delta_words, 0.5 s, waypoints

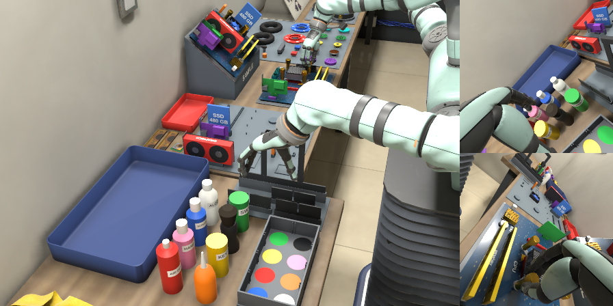R 257 779 1622, -1 100 0, -69 -1 -72, 12, tips 14 26 104, 20 50 105, 5 51 105. L 56 607 771, 6 100 -2, 94 -6 -33, 81, tips 13 10 103, 18 -89 104, 3 -90 105. Base. Camera 841, -2 58 81, 100 4 0

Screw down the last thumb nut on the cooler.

R left 1 near 1 cw 33 tipright 1 close 12t500515495i499496498m499492497 L right 0 tipaway 0 B500500500
